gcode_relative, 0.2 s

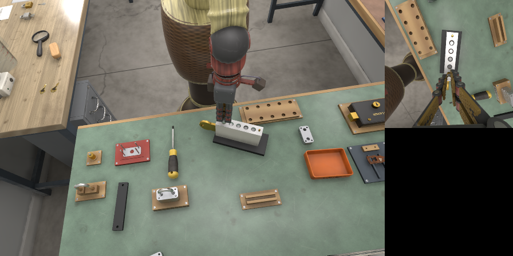R 523 -27 134, 0 0 -100, 93 -35 0, 9. Base. Camera 902 -129 753, -50 0 -87, 15 98 -9

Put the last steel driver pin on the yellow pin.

G91 G1 X0.2 Y-0.3 Z-10.5 A0.0 B0.0 C0.0 S0.0
